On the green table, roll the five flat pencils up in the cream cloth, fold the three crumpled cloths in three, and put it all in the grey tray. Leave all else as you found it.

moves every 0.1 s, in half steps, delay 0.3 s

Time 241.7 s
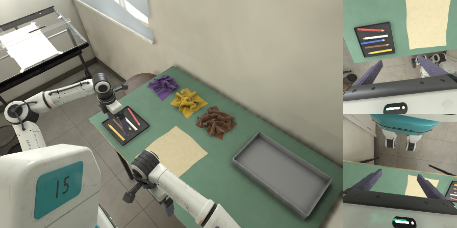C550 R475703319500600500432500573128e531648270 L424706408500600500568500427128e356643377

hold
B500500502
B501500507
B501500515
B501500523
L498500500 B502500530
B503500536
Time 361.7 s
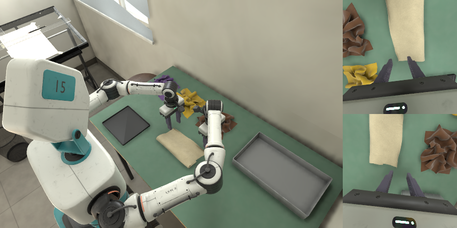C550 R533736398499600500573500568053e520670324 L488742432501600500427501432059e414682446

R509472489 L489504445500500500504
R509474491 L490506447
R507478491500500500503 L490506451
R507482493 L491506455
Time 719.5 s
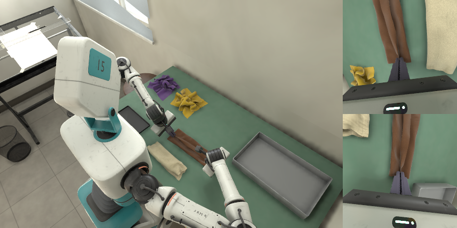C550 R540755375512595529570472566003e539676281 L486755426523596517430528434003e428670473

R500502500477500509500 L500502500488500518500
R500502500485500506500 L500502498491500513500
R500502500490500503500 L500502500495498509500
hold
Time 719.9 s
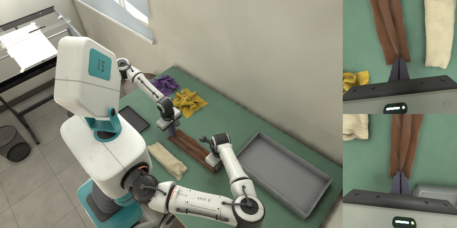C550 R540756375503600507573493568003e545672296 L486756426506600504427507432003e428672473

hold
hold
R500500500500500502511 L498500500498500500511
hold
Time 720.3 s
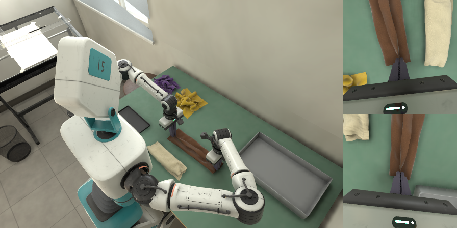C550 R540756375500600500573500569003e546671302 L486756426500600500427501431003e429673472

hold
hold
hold
hold
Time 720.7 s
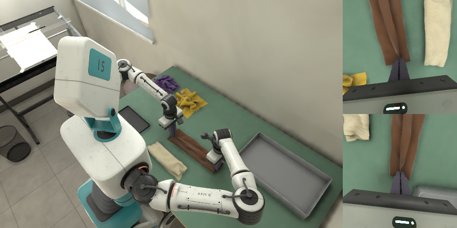C550 R540756375500600500573500569003e546671302 L486756426500600500427500431003e428673473

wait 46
R498500498 L498500498
R496502497 L495502495
R493502493 L493502493
R491502489 L491502491
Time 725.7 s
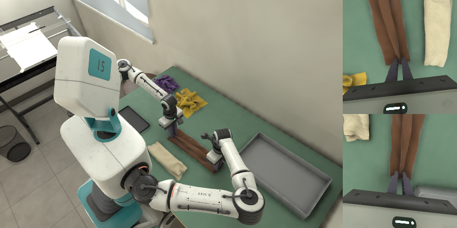C550 R540756375500600500573500569014e546671302 L486756426500600500427500431014e428673473

R489500489 L489500489
R489500489 L489500489
R488500487 L489500491e502490498
R486500488 L489500489e502488498
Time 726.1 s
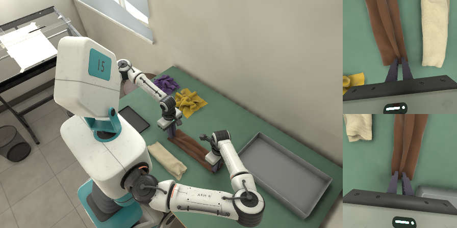C550 R538757373500600500573500569014e546672301 L484756424500600500427500431014e428673473

R484500486 L488500487e500498500
R486500486 L486500488
R486500486 L487500490
R484500486500500500497 L489500489
